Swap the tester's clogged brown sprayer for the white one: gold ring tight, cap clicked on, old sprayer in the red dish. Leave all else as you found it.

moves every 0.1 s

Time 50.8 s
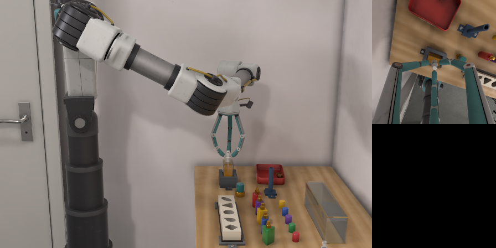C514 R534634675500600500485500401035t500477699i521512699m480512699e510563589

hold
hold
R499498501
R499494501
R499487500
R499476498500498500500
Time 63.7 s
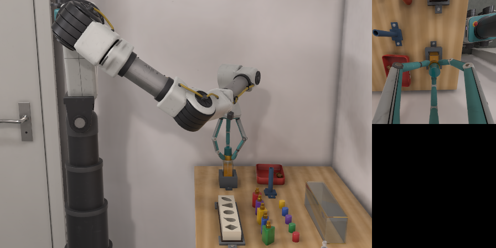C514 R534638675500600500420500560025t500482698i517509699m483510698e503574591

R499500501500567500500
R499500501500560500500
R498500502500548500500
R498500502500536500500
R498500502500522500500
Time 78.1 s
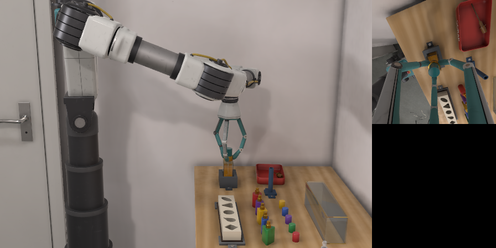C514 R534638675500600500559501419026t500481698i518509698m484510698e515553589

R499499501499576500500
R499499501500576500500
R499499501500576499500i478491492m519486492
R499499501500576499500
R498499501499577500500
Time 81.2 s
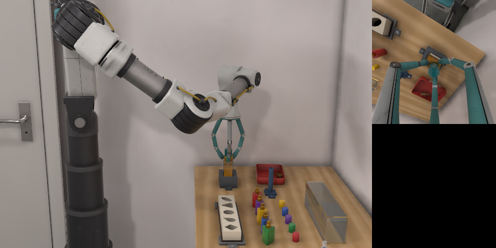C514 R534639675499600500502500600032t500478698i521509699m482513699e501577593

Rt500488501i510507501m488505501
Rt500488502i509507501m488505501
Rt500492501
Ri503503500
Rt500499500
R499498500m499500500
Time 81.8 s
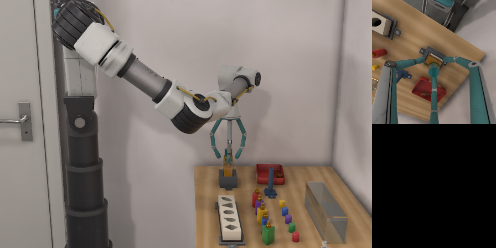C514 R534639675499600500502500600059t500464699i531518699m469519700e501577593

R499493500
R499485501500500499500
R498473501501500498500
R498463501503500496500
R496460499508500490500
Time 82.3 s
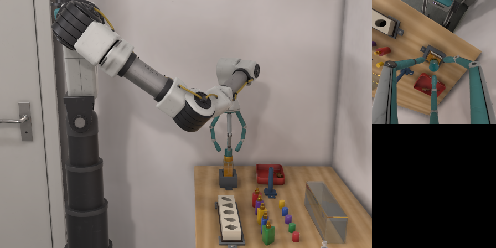C514 R534630675502600502502498600060t500464699i532518699m469518700e502575592

R495463497513500483500
R492470495517500478500
R492474495519500475500
R491477495520500474500
R491478496520500474500
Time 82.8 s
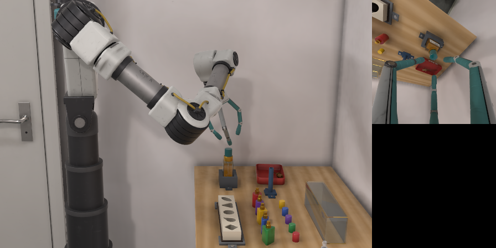C514 R534619675532591525498474597060t500464699i532518699m469519700e498579575

R490479496520500474500
R490480496520499474500e460523453
R490479496519499475500e450530459
R491478496518500476500e466511456
R494479496514500482500e485494460
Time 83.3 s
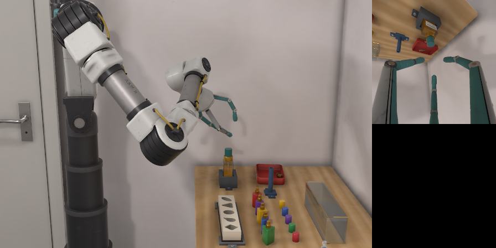C514 R533609674558566547485452587060t500464699i532518699m469519700e484588557

R497483496510499488500e499483467
R498489498e502487479
R498494500503499497500e501492488
Re500496494
hold
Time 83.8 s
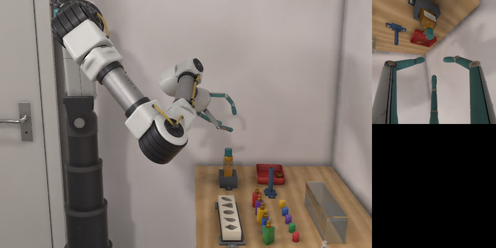C514 R533605673563558552481447583060t500464699i532518699m469519700e484583549

hold
hold
hold
hold
hold
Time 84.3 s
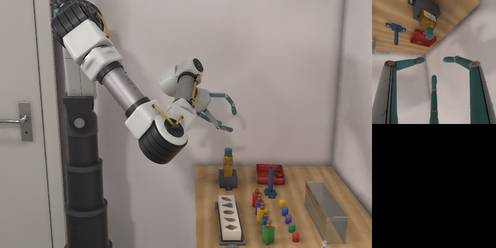C514 R533605673563558552481447583060t500464699i532518699m469519700e484583549

hold
hold
hold
hold
hold
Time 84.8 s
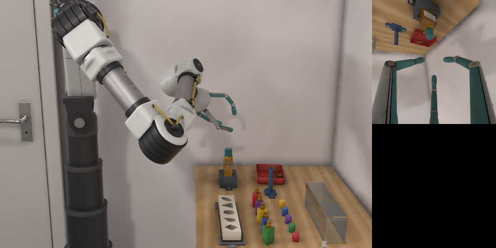C514 R533605673563558552481447583060t500464699i532518699m469519700e484583549

done
